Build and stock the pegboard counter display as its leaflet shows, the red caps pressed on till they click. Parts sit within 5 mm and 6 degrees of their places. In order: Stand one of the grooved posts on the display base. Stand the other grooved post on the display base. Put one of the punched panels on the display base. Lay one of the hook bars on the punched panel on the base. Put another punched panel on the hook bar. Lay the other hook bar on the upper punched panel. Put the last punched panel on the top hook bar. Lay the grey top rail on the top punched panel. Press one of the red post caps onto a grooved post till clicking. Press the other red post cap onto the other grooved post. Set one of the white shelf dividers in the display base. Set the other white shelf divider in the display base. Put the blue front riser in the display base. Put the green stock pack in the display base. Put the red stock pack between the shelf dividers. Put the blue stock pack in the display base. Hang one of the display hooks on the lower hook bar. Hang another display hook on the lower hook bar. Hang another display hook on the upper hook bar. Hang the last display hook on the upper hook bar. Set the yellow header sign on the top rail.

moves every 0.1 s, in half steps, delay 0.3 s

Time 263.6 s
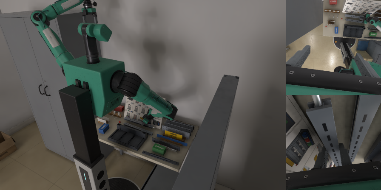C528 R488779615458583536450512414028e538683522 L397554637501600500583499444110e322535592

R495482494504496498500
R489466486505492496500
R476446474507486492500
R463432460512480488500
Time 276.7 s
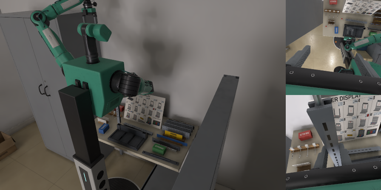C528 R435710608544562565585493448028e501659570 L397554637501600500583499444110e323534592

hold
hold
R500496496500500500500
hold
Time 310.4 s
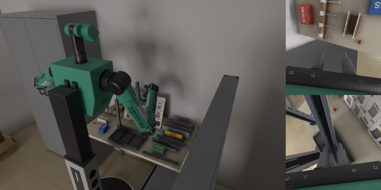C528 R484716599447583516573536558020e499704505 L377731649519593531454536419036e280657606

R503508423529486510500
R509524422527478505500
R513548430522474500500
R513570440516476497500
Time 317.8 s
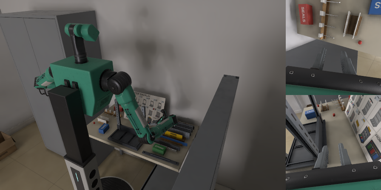C528 R509753584423546545551502586026e498705488 L378731649519593531454536419036e280657606

hold
hold
R502498499499500498500
R507502501495498494500
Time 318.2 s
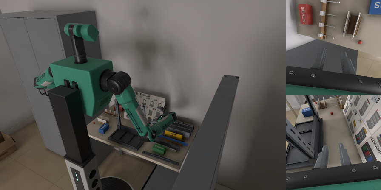C528 R510753589425551543550501586026e499705490 L377731649519593531454536419036e280657606

R520508504489496486500
R537512507481492474500e552476515
R557516504473490462500e575464517
R581518499468492451500e584454517
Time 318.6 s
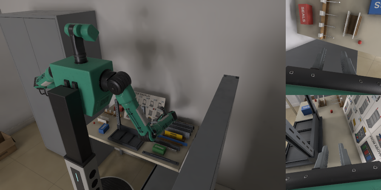C528 R510753589426553542550501587026e500704491 L377731649519593531454536419036e280657606

R600516492467496445500e586446517
R617508484470498441500e584438513
R626500475473500440500e579436508
R626492471478502444500e569440505
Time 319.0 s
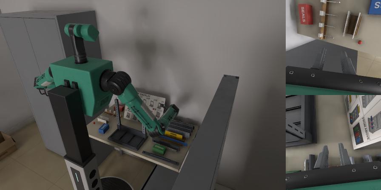C528 R525757590446581522545506589026e514697494 L377731649519593531454536419036e280657606

R612486471484502452500e555446503
R588484475489502463500e538458502
R554488483493502477500e523474502
R523492491e511490504
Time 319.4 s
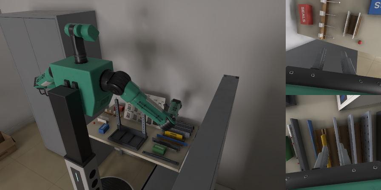C528 R549758586481598506547504588026e531684496 L377731649519593531454536419036e280657606

R505496497499500498500
R499498498
hold
hold
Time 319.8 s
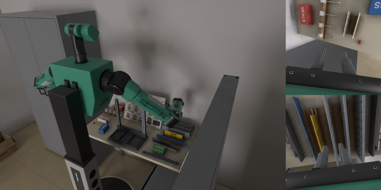C528 R563755582500600500548500588026e537677495 L377731649519593531454536419036e280657606

hold
R499514498
R497530499499500498500
R496544497
R496550497
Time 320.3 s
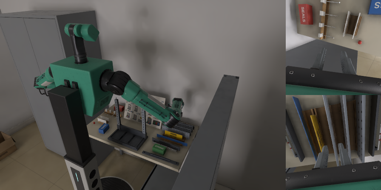C528 R563756582500600500548500588026e537677495 L377731649519593531454536419036e280657606

R498548496501500497500
R497542499
R498536496
R499532498500500500492
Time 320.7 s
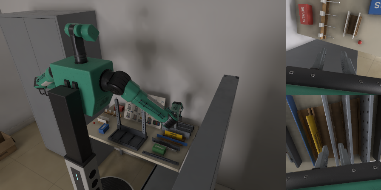C528 R562766582501600500548500588026e534680498 L377731649519593531454536419036e280657606

R499528498
R499520498
R499510498
R499502498
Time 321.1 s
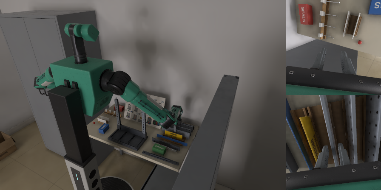C528 R562774582501600500548500588018e531683501 L377731649519593531454536419036e280657606

hold
R499498498500500500482
hold
hold
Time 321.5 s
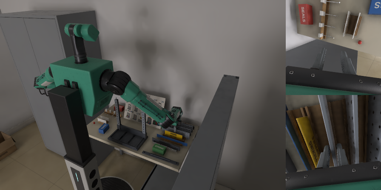C528 R562776582501600500548500588018e530684503 L377731649519593531454536419036e280657606

hold
R499496498
R499484498
R499470498
R499466498
R499468498
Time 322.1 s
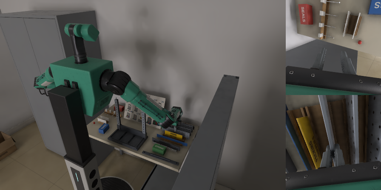C528 R562776582501600499548500588008e530684503 L377731649519593531454536419036e280657606

R501478497
R499490498e507494501
Re504496505
hold
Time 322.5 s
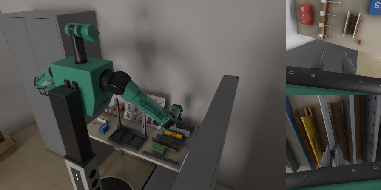C528 R562771582501600500548500588008e532683500 L377731649519593531454536419036e280657606

R499494498
R495484498502494499500
R491472500502488499500
R482458500501478502500
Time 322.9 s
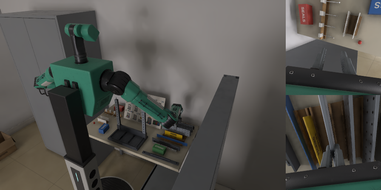C528 R562769582501600499548500588008e533682500 L377731649519593531454536419036e280657606

R472450502499470503500
R464448504501466502500
R463446502502464504500
R461448503502462504500
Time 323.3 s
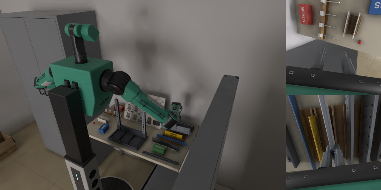C528 R561766582501600500542499591008e535680497 L377731649519593531454536419036e280657606

R464450504502462504500
R465450506501464502500
R467450505503464501500
R467452505504462503500e515480499
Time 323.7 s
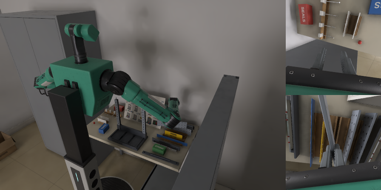C528 R552753583499600501513499599008e538677493 L377731649519593531454536419036e280657606

R469452504504462503500e516478501
R469450506503464501500e513482505
R469452506503464501500e512484506
R472452507503464501500
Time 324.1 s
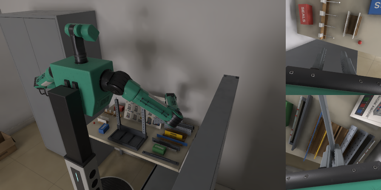C528 R545743585497600502484497599008e541673492 L377731649519593531454536419036e280657606

R474452506504464500500
R473454504504464500500
R473454504504462500500
R473454504503462501500
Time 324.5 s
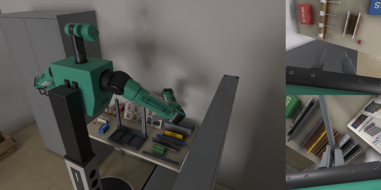C528 R539733587495600504458495590008e544669492 L377731649519593531454536419036e280657606

R475454503503464501500
R475454503504464500500
R475456503504464500500
R475456503504464500500
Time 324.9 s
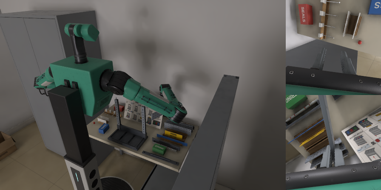C528 R533723588494600505434492574008e546665493 L377731649519593531454536419036e280657606

R477456502504462498500
R478456500504462498500
R478458500504464500500
R478460500504464500500
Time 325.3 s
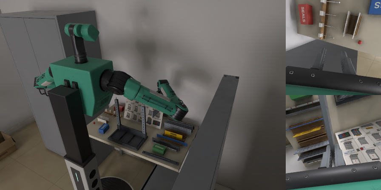C528 R527714589492600506416490553008e548662494 L377731649519593531454536419036e280657606

R477460498505464497500
R479462497505464497500
R478462495504462498500
R477464493503462496500
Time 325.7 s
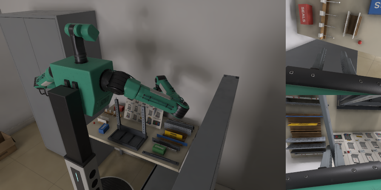C528 R523705590491599507404489527008e550659496 L377731649519593531454536419036e280657606

R480464494505464496500
R479466492504464498500
R479464492504464498500
R478464491503464496500
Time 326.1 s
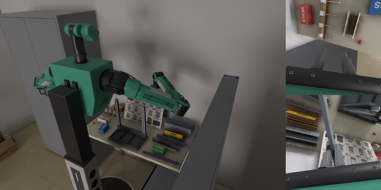C528 R518697589491599508400491498008e551657497 L377731649519593531454536419036e280657606

R476466492503464496500
R477464493503462496500
R477464493504462498500
R477462493502466499500
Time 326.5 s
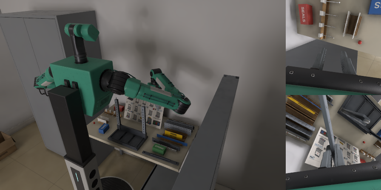C528 R513690588491599508405494471008e552654499 L377731649519593531454536419036e280657606

R478464495502470499500
R483472497502476499500
R488482499502484499500
R493488499500492500500
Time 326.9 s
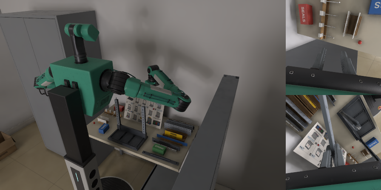C528 R509683587491599508415496448008e553651502 L377731649519593531454536419036e280657606

R496494497500498500500
hold
hold
R501498497
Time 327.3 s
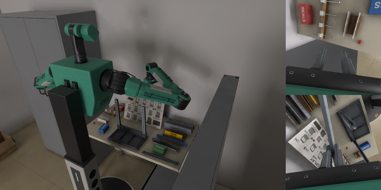C528 R506678587490599507424497435008e553650505 L377731649519593531454536419036e280657606

Re504490500
Re513470498
Re520446499
Re520440499
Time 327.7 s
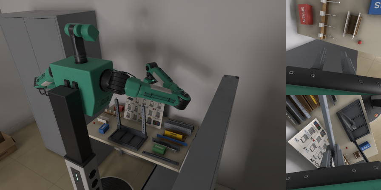C528 R506678587490599507424497435008e553650505 L377731649519593531454536419036e280657606

Re516442501
Re514440502
R499496498e514436502
Re511440504
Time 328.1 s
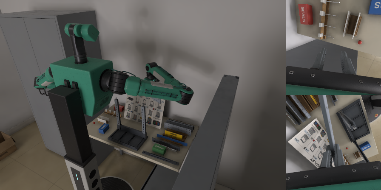C528 R506678587491599507424497435008e557640504 L377731649519593531454536419036e280657606

Re507446505
Re505444506
Re503446507
Re502446508
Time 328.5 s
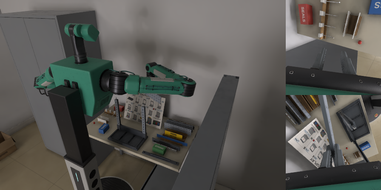C528 R506678587490599507424497435008e560627504 L377731649519593531454536419036e280657606

Re503444510
Re498440510
Re495444513
R497496499e493444517
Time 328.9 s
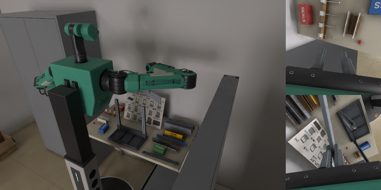C528 R506678587490599507424497435008e561615505 L377730649519593531454536419036e280657606

Re491442518
Re490440516
Re491456513
hold
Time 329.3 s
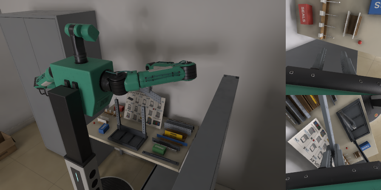C528 R506678587490599507424497435008e560603507 L377731649519593531454536419036e280657606

R500498496
hold
hold
R496498497
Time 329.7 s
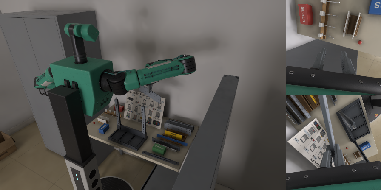C528 R506678587490599507424497435008e559594509 L377731649519593531454536419036e280657606

R485500501501496497500
R470502503503492496500
R448508507502488495500e488492553
R430514511503484492500e480488574
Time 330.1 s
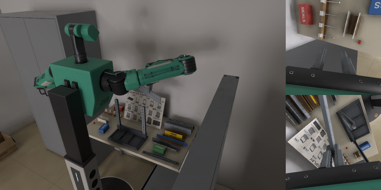C528 R505678587491599507425497434008e559594509 L377731649519593531454536419036e280657606

R418518515504480489500e469488593
R411516518504478489500
R408510520504478489500
R408504522503480488500
